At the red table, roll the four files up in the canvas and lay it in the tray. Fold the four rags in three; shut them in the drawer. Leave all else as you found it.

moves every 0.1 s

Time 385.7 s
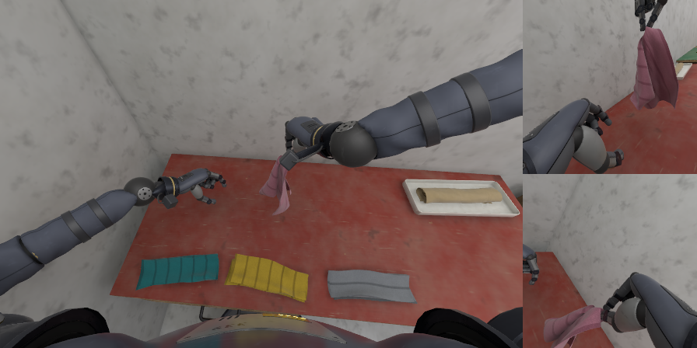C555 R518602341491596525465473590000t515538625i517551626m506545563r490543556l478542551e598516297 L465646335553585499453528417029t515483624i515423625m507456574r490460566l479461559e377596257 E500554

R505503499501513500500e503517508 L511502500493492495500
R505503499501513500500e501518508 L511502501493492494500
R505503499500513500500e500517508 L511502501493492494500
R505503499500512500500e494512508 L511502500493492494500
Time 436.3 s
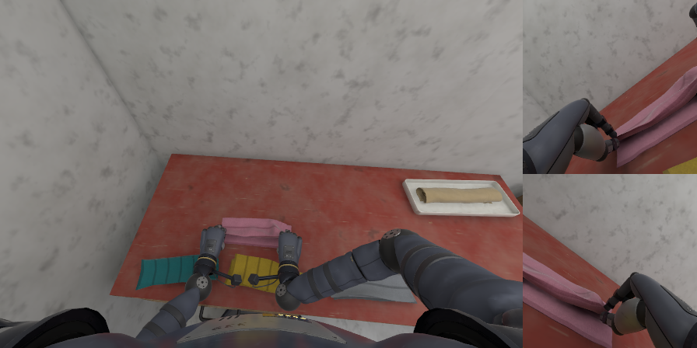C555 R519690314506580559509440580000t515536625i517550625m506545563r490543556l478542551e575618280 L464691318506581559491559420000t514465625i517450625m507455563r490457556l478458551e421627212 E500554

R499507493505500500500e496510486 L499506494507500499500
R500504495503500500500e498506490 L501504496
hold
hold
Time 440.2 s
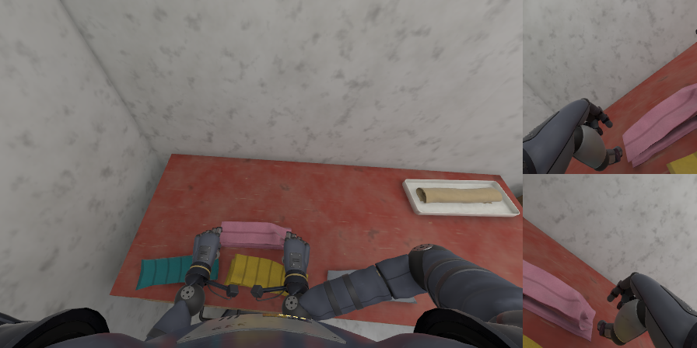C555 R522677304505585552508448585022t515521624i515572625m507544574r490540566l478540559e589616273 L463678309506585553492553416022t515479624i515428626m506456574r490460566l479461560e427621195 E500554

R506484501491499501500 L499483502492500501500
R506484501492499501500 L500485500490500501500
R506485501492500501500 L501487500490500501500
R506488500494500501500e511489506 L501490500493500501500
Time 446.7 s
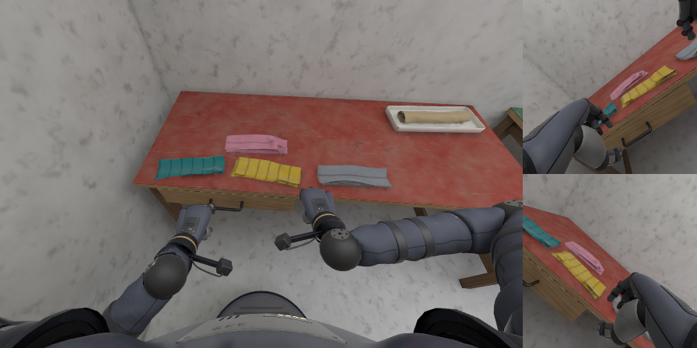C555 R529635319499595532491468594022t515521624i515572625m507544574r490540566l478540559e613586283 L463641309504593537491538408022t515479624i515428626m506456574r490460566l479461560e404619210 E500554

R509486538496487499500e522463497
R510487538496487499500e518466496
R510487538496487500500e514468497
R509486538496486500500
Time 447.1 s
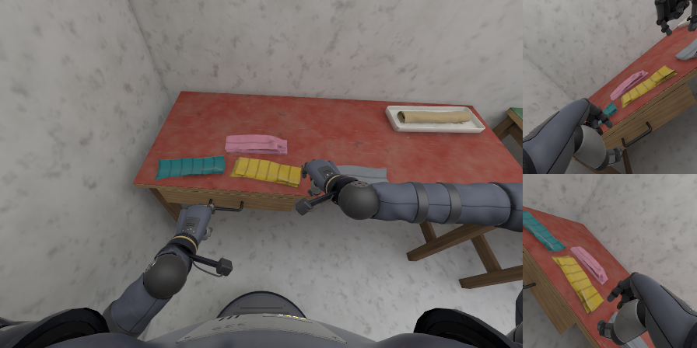C555 R533629335494597525472474592022t515521624i515572625m507544574r490540566l478540559e620571282 L463641309504593537491538408022t515479624i515428626m506456574r490460566l479461560e404619210 E500554

R509486538496486499500
R508487537497487499500
R508488534497488500500
R507489529497490500500
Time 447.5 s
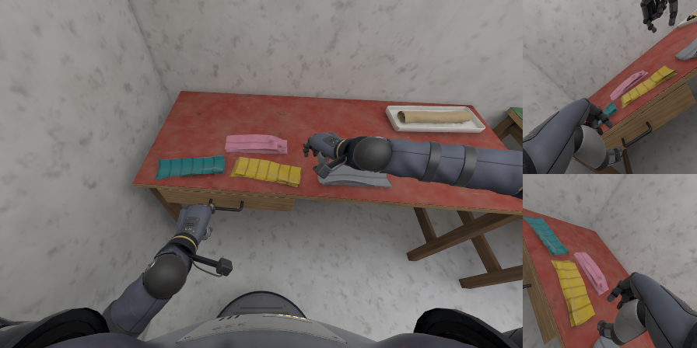C555 R537623351491598519454479586022t515521624i515572625m507544574r490540566l478540559e622560283 L463641309504593537491538408022t515479624i515428626m506456574r490460566l479461560e404619210 E500554

R505491524498492500500e494481510
R504494519498493499500
R503496514498495499500
R502498509499497500500
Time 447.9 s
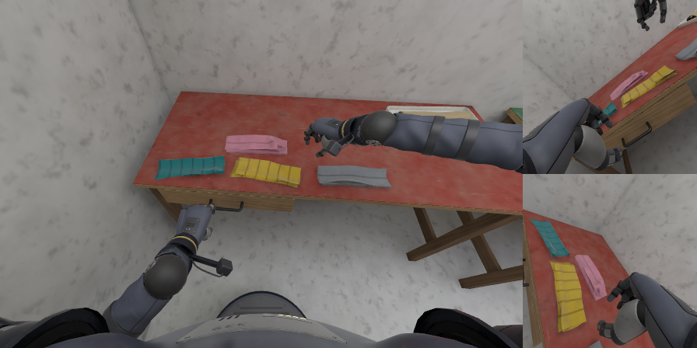C555 R539619360490598515445483582022t515521624i515572625m507544574r490540566l478540559e619554287 L463641309504593537491538408022t515479624i515428626m506456574r490460566l479461560e404619210 E500554

R501499504
R501500501
hold
hold
hold
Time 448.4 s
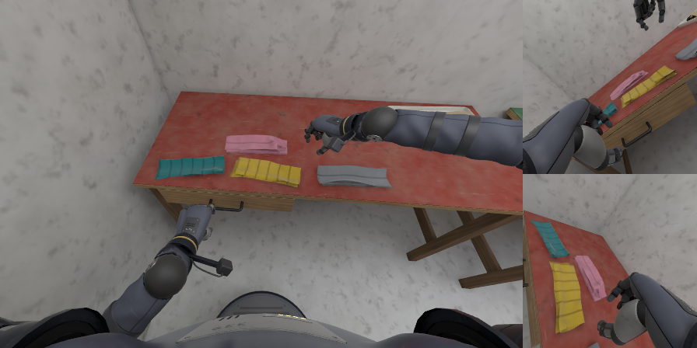C555 R539619361490598514444482581022t515521624i515572625m507544574r490540566l478540559e619553288 L463641309504593537491538408022t515479624i515428626m506456574r490460566l479461560e404619210 E500554

R500506500e500503501 L500505500e500505501
R500513500e500511501 L500513500e500513501
R500520500e500519500 L500520500e500519500
R500526500e499523501 L500525500e500520499
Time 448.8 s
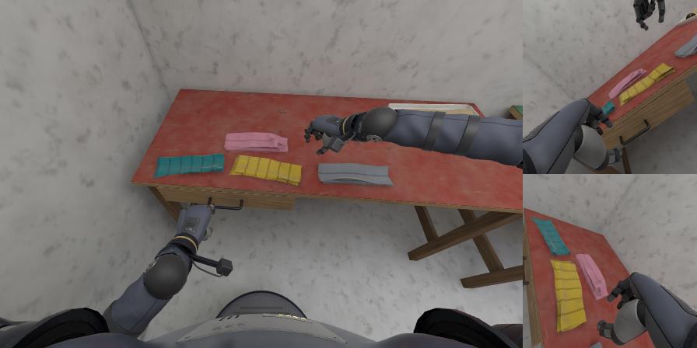C555 R539619361490598514444482581022t515521624i515572625m507544574r490540566l478540559e619553288 L463642309504593537491538408022t515479624i515428626m506456574r490460566l479461560e404619210 E500554

R500527500e499523501 L500526500e501520498
R500522500e500521500 L500523500e500520499
R500520500e500520500 L500520500e500520500
R500520499e500520500 L500521500e500520500
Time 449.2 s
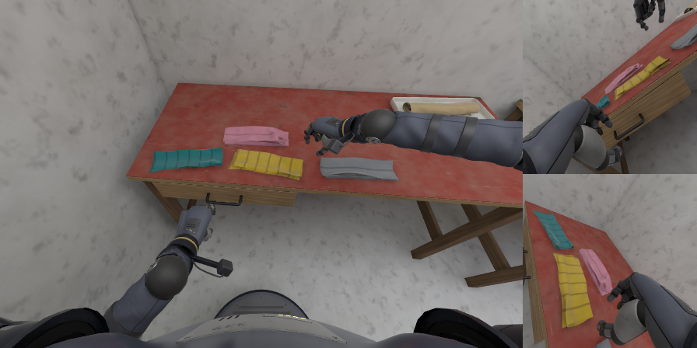C555 R539621361490598514444482581022t515521624i515572625m507544574r490540566l478540559e619553288 L463643309504593537491538408022t515479624i515428626m506456574r490460566l479461560e404619210 E500554

R500521499e500520500 L500521500e500520500
R500518500e500519500 L500518500e499520501
R500512500e500514500 L500512500e499519502
Re500506500
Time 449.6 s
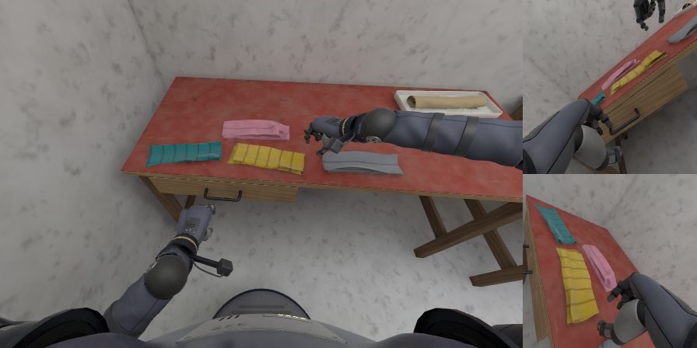C555 R539619361490598514444482581022t515521624i515572625m507544574r490540566l478540559e619553288 L463641309504593537491538408022t515479624i515428626m506456574r490460566l479461560e404619210 E500554

hold
hold
hold
hold
Lt502499500i499498500
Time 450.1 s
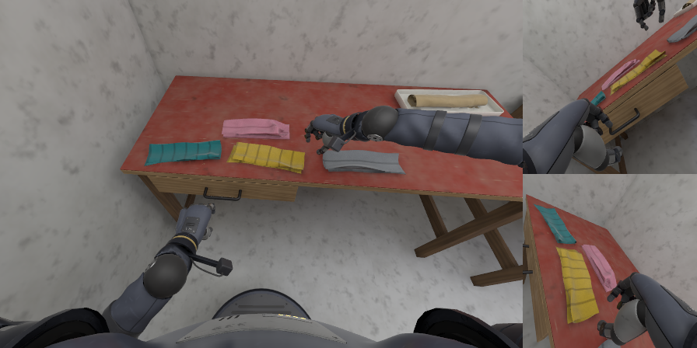C555 R539619361490598514444482581022t515521624i515572625m507544574r490540566l478540559e619552288 L463641309504593537491538408022t515479624i515428626m506456574r490460566l479461560e404619210 E500554

Lt524488499i500485500m500501510r500501504
Lt546468488i501461493m498481539r499496528l500501510
Lt550448472i507442480m498432549r495459553l494486536
Lt527438458i508448474m499400522r493407535l483447542
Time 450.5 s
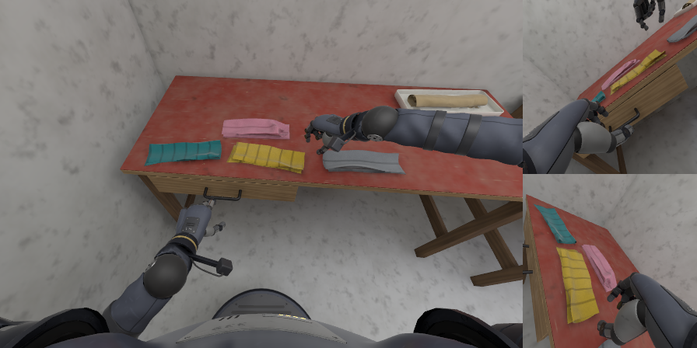C555 R539619361490598514444482581022t515521624i515572625m507544574r490540566l478540559e619552288 L463641309504593537491538408023t560451615i517390620m504437615r489455597l480461574e404619210 E500554

Lt495445459i509471481m500410487r494402503l480423518
Lt485466475i506490492r497436479l486435494
Lt495488489i503498498l494470487
Lt501499497i500512508m500503502r500498497l499490492
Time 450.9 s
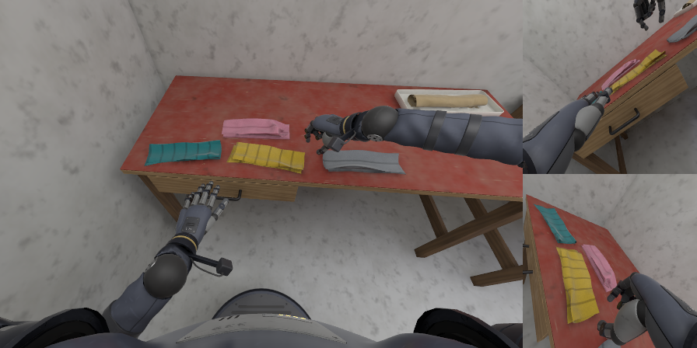C555 R539619361490598514444482581022t515521624i515572625m507544574r490540566l478540559e619552288 L463641309504593537491538408029t559398575i526360601m504348603r483358601l460384592e404619210 E500554

Lt502503502i498535513m501528515r501515510l501501500
Lt503504504i498547507m501552514r503540514l505520508
Lt502503503i498543496m501553502r503548507l507539506
Lt502502502i499524493m500535495r503545495l507540497
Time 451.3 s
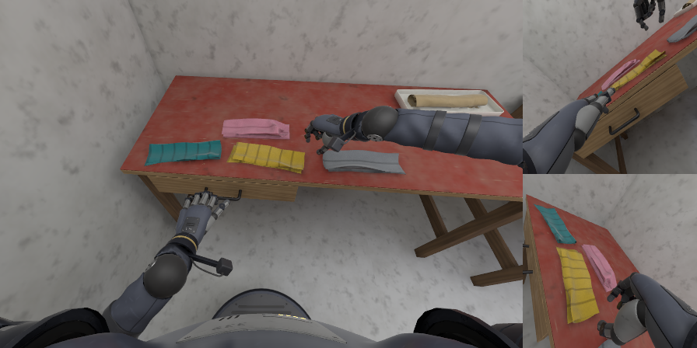C555 R539619361490598514444482581022t515521624i515572625m507544574r490540566l478540559e619552288 L463641309504593537491538408000t563402578i524409611m505398618r485395614l464404599e404619210 E500554

Lt501502502m500515496r501526492l504527493
Lt501502502i500504498m500508497r501512495
Ll501504498
hold
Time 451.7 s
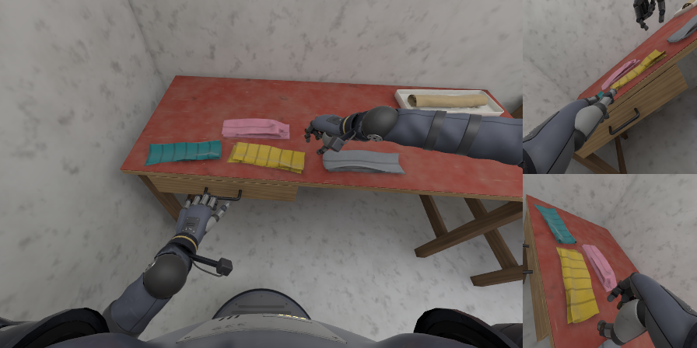C555 R539619361490598514444482581022t515521624i515572625m507544574r490540566l478540559e619552288 L463641309504593537491538408000t564404580i523419606m505415612r487421606l468431592e404619210 E500554

L500503502502500500500
L500506505504500500500
L500509507506500499500
L501511510508500499500
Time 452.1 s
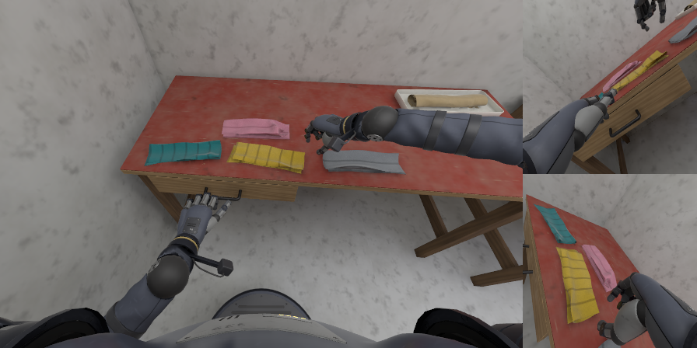C555 R539619361490598514444482581022t515521624i515572625m507544574r490540566l478540559e619552288 L463643311504590542491543410000t565404580i523420605m505416611r487421606l469431591e405619209 E500554

L501514514510500499500
L501516516512499499500
L502518518514499499500
R500501500 L502518518514500499500
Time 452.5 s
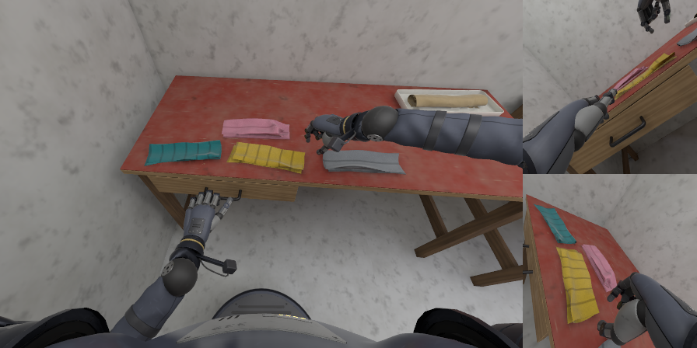C555 R539619361490598514444482581022t515521624i515572625m507544574r490540566l478540559e619552288 L464649319505581558493558419000t565404580i523420605m505416611r487421606l469431591e414622204 E500554

L502516514511500499500
L501512511508500499500
L500509510508500499500e536504494
L500511509507500499500e533504497
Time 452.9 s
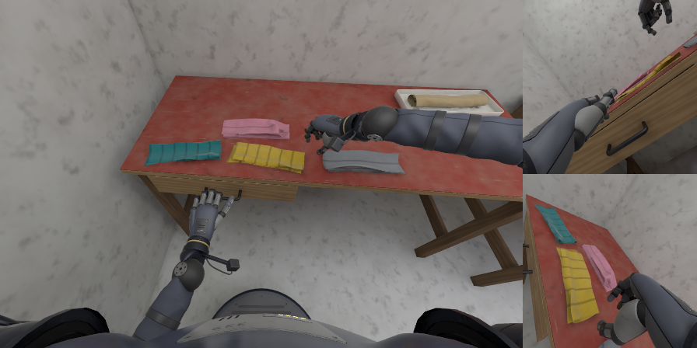C555 R539619361490598514444482581022t515521624i515572625m507544574r490540566l478540559e619552288 L464654325506572569494569428000t565404580i523420605m505416611r487421606l469431591e430625201 E500554

L501513509506500500500
L502512511508500500500e480506520
L501511512509500499500e466505528
L500512512509500499500e468504532
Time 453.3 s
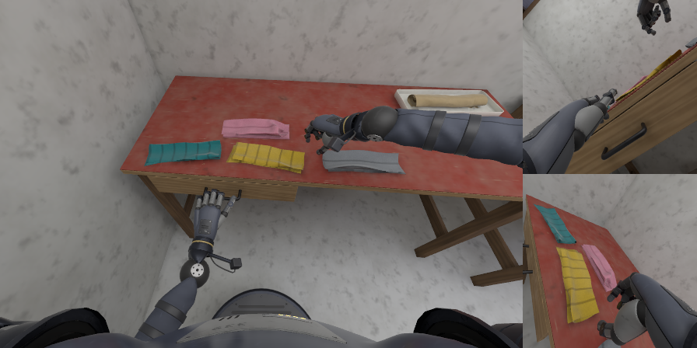C555 R539619361490598514444482581022t515521624i515572625m507544574r490540566l478540559e619552288 L465659329507564576494577436000t565404580i523420605m505416611r487421606l469431591e426627208 E500554

L501514514510500499500
L502515514511500499500
L502513513510500499500
L501510510507500499500
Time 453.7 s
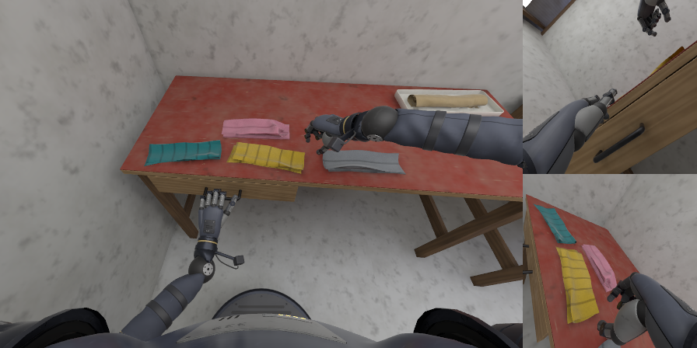C555 R539619361490598514444482581022t515521624i515572625m507544574r490540566l478540559e619552288 L466664335508552585495586449000t565404580i523420605m505416611r487421606l469431591e419629222 E500554

L500508507505500499500
L500506504503500500500
hold
hold
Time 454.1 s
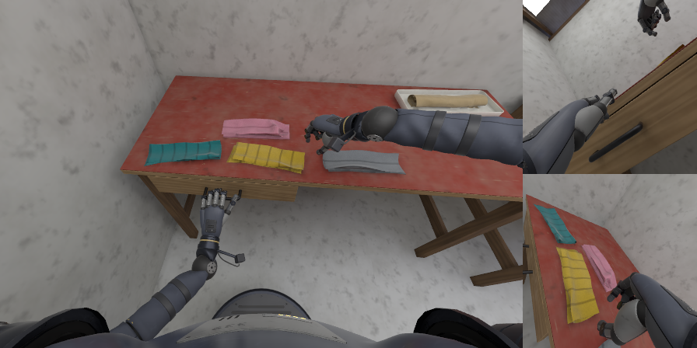C555 R539619361490598514444482581022t515521624i515572625m507544574r490540566l478540559e619552288 L466666338508547588496588453000t565404580i523420605m505416611r487421606l469431591e419629227 E500554

hold
Lm499504502l498503502
Ll500503502
Lm499504502l501503502
Lm500504502l502503502
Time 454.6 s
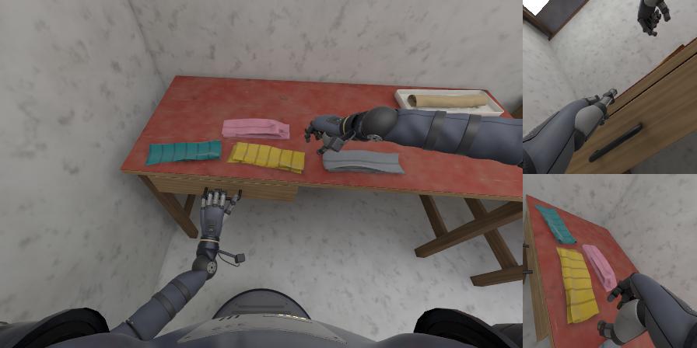C555 R539619361490598514444482581022t515521624i515572625m507544574r490540566l478540559e619552288 L466666338508547588496588453000t565404580i523420605m504420613r487421606l468434593e419629227 E500554

Lm500504502
Lm500504502l501503502
Lm500504502l501503502
Lm500504502l501503501
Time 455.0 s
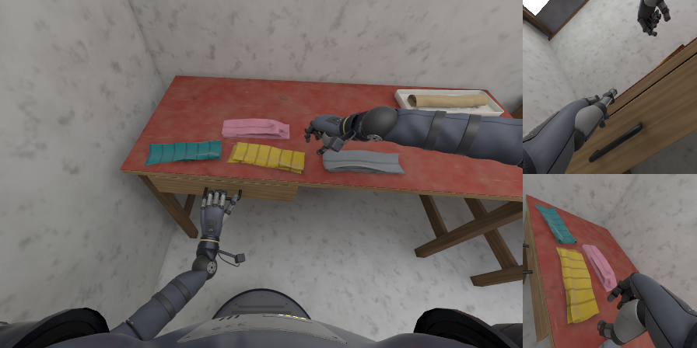C555 R539619361490598514444482581022t515521624i515572625m507544574r490540566l478540559e619552288 L466666338508547588496588453000t565404580i523420605m504424616r487421606l470437595e419629227 E500554

Lm500504502l500503501
Lm500504502l500503501
Ll500503501
Lm500501502l501503501
